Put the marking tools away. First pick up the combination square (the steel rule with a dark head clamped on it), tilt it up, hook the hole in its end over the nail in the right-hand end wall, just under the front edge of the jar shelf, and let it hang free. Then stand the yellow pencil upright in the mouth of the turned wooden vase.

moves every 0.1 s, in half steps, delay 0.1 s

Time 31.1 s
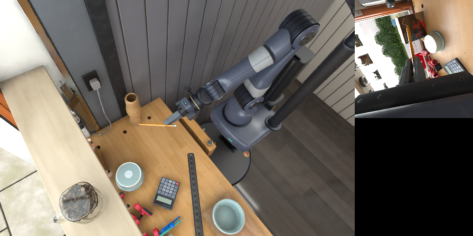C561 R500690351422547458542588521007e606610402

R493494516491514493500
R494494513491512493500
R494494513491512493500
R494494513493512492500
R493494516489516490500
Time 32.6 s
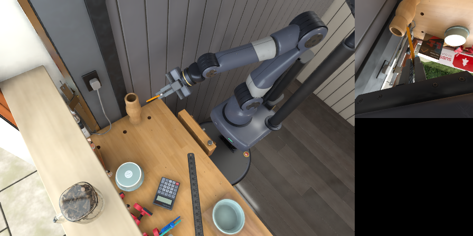C561 R491675377426565485554546430007e614611400

R495460561465538481500
R498460559466536483500
R502464555466532483500
R505470544470526485500
R505478532477520488500
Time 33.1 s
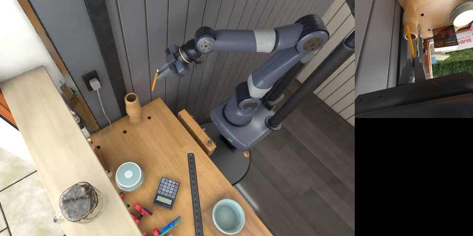C561 R490665391432572486534514407007e614611397

R505486520485514490500
R502494511492506495500
hold
hold
R485500495
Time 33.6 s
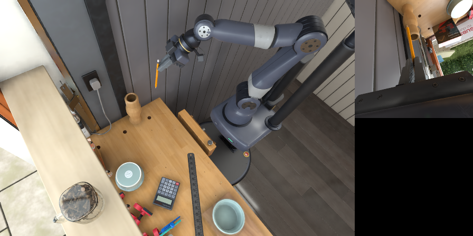C561 R491661396435575484524500403007e613611396

R469498491
R450500486
R436502482
R429504479
R430506481
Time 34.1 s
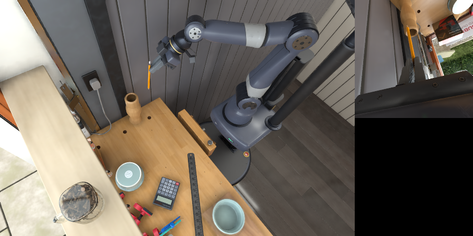C561 R481661393436575484524500403007e603609397

R436510482501502502500
R444516484
R460526487
R473536493
R486544497
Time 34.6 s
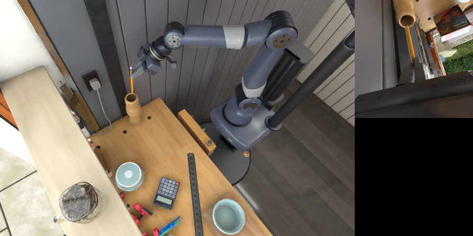C561 R464667388435575485523501403007e585610398

R497550499
R503560501
R504568502
R504566502
R504562502
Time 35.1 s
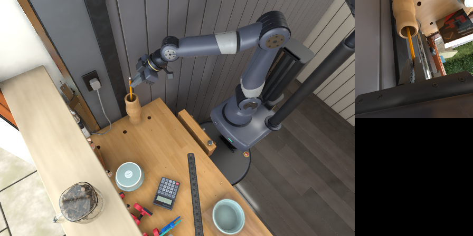C561 R464681388435574485523501403007e582610397

R504554500
R504544500
R503532501
R501522502
R501512502
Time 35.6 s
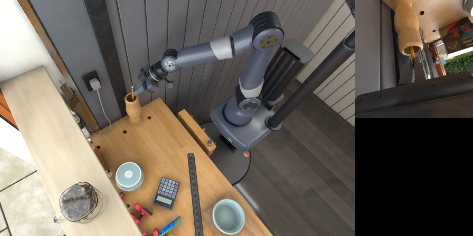C561 R464694388435575485523501403007e578611397

hold
hold
R500500500502500499526
hold
hold
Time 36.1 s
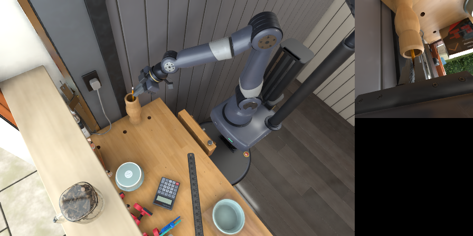C561 R464696388435575485523501403009e577611397

hold
hold
hold
R507494500
R516484504
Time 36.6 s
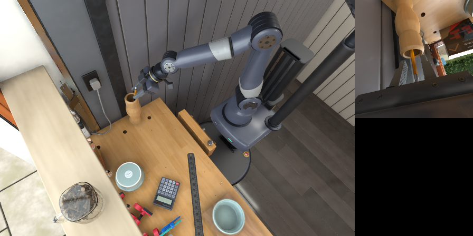C561 R464696388435575486523502403033e577611397

R530472508
R547462512
R558460514
R563464516
R557472513
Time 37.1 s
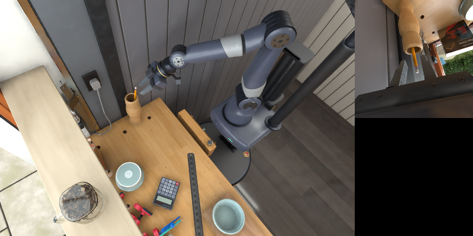C561 R474688390435575486523502403033e589609398

R544480511
R526490508
hold
hold
hold
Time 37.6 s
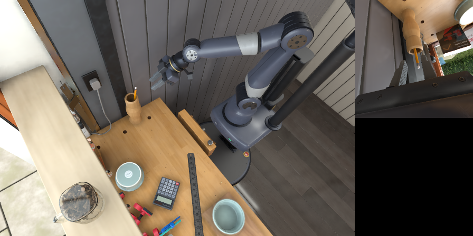C561 R484684393435575486523502403033e601609397

R500498500
R500498500
hold
hold
hold
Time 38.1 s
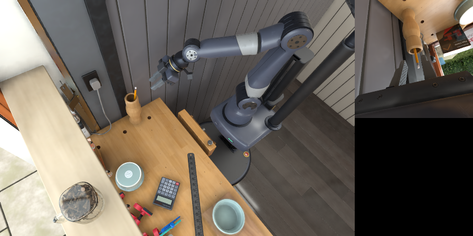C561 R484684393435575486523502403033e601609397

hold
hold
hold
hold
hold
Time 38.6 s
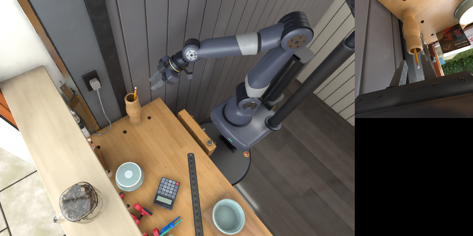C561 R484684393435575486523502403033e601609397

done
